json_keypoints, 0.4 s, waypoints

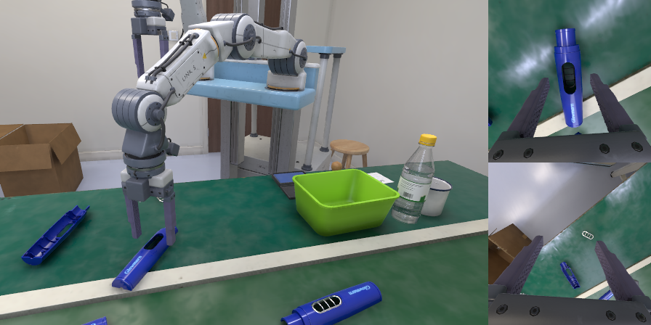R 627 -54 305, 0 0 -100, 0 100 0, 80. L 876 179 41, 0 0 -100, -28 96 0, 62. Camera 1181 545 389, -80 -45 -39, -50 86 4
{"right": {"points": [627.2, -53.8, 425.1, 627.2, -103.8, 305.1, 627.1, -3.8, 305.1]}, "left": {"points": [876.0, 178.9, 161.4, 864.5, 218.4, 41.4, 887.9, 139.5, 41.4]}}

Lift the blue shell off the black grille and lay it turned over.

{"right": {"points": [627.1, -53.8, 425.2, 627.1, -103.8, 305.2, 627.0, -3.8, 305.2]}, "left": {"points": [876.1, 179.1, 132.0, 864.6, 218.5, 12.0, 888.0, 139.6, 12.1]}}
